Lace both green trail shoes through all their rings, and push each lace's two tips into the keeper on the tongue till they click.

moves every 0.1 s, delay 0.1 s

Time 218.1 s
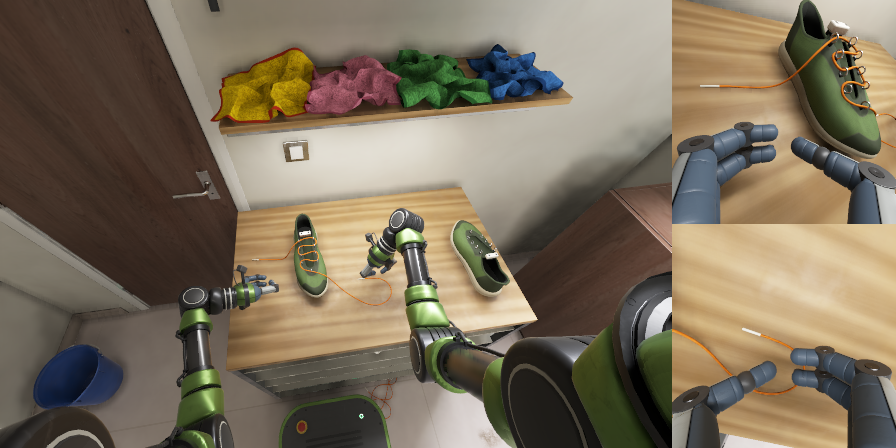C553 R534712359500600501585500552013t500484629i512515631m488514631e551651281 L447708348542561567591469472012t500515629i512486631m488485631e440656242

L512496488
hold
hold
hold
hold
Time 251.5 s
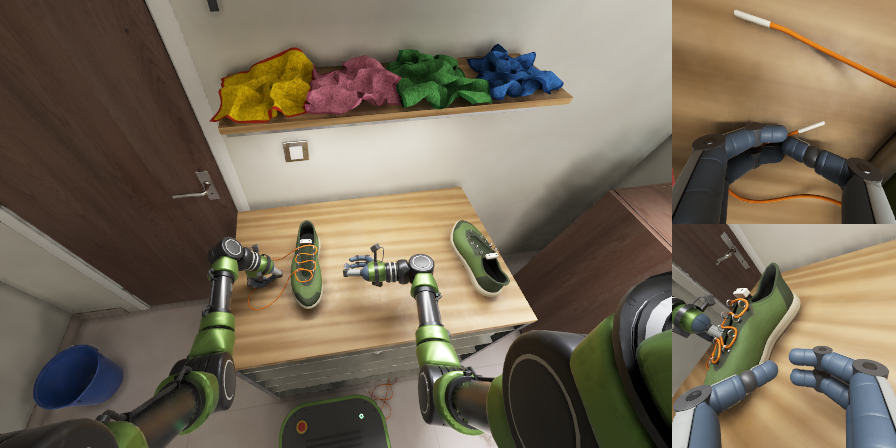C553 R509704362428550549569541559010t500486630i512513631m488513631e553655264 L439725355500600500597500523000t500507629i512494631m488494630e437650268

Lt500489492i500510494m500509495
Lt500491494i500508496
Lt500491494i500508495m500508496
hold
hold
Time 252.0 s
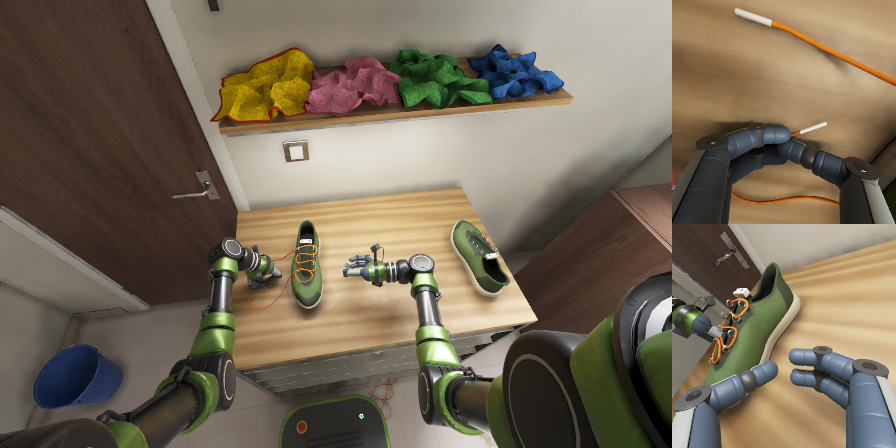C553 R509704362428550549569541559010t500486630i512513631m488513631e553655263 L439725355500600500597500523000t500503626i512497629m488498628e437650268

hold
hold
hold
L500495499
L500490499
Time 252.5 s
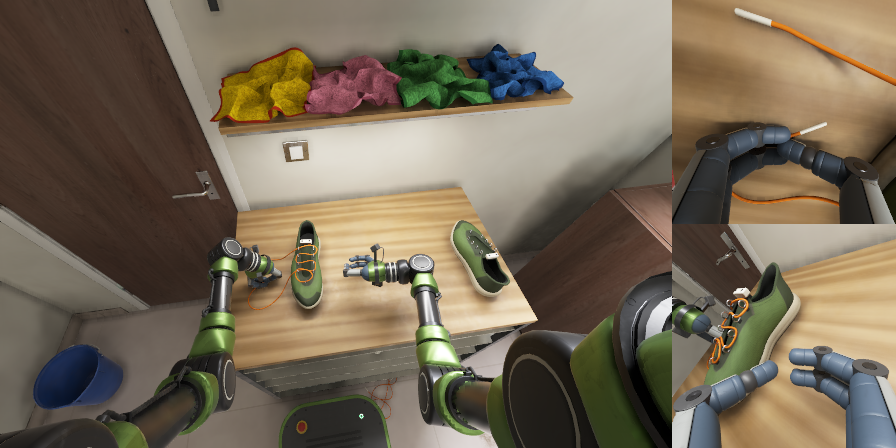C553 R509704362428550549569541559010t500486630i512513631m488513631e553655263 L439725355500600500597500523000t500503626i512497629m488498628e437650268

L501482499501501500500
L501473499502502499500
L502459499504504497500
L503446499505506495500
L504436500507509493500
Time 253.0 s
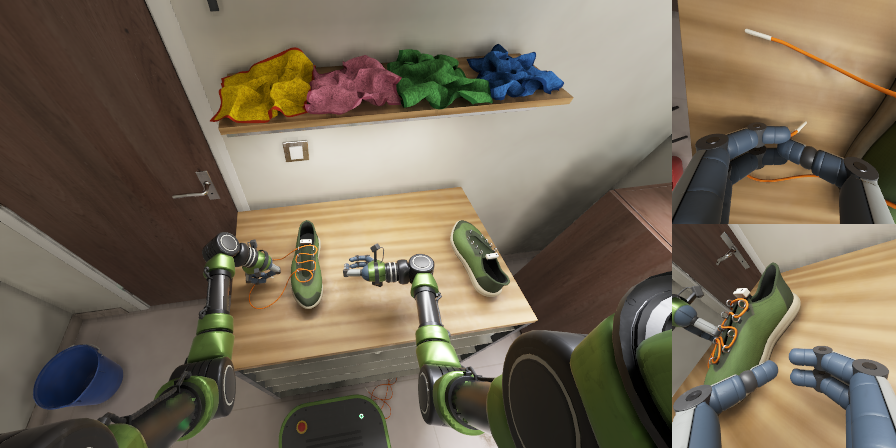C553 R509704362428550549569541559010t500486630i512513631m488513631e553655263 L439715355502600503598498521000t500503626i512497629m488498628e437651266

L509431500509511492500
L521437504512515490500
L536447508515518489500
L551466512517520488500
L559483515518519489500i500508496
